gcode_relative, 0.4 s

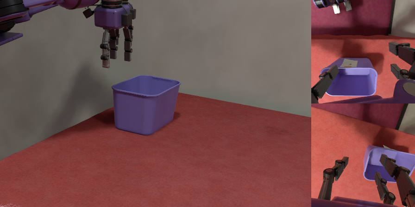R 639 -18 1060, 4 12 -99, 21 97 13, 80. L 575 240 1050, 0 0 -100, 0 100 0, 128. Camera 1033 -1347 1331, -17 94 -28, 98 20 8

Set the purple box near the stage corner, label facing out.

T1 G91 G1 X-2.9 Y-0.4 Z1.7
T2 G91 G1 X0.0 Y-0.1 Z0.0
